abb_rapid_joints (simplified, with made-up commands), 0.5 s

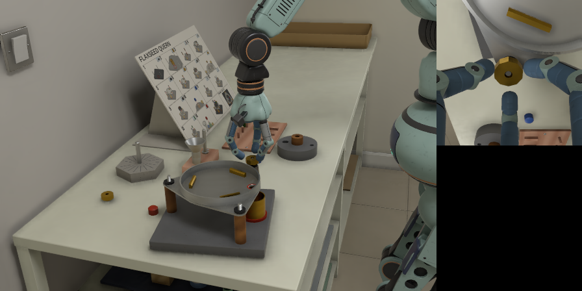R joints -38 37 99 -4 40 71, 409 321 135, 0 0 -100, 86 -50 0, 34, tips 0 -25 147, 22 12 146, -22 13 147. Torso joints 318. Base. Camera 88 1356 647, 33 -85 -41, -94 -34 -5
MoveAbsJ [-37.7,37.3,99.1,-3.9,40.2,70.8], v10, fine, tool0;
g_MoveTo 34.4;
Set_thumb [0.0,-25.2,146.5];
Set_index [22.0,12.2,146.4];
Set_middle [-21.7,13.2,146.5];
Set_torso [318.2];
Set_base [0.0,0.0,0.0];

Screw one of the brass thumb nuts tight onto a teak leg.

MoveAbsJ [-37.6,38.8,99.2,-4.0,38.5,65.6], v30, fine, tool0;
g_MoveTo 20.2;
Set_thumb [0.0,-15.0,142.6];
Set_index [10.7,6.3,141.8];
Set_middle [-10.4,6.0,141.9];
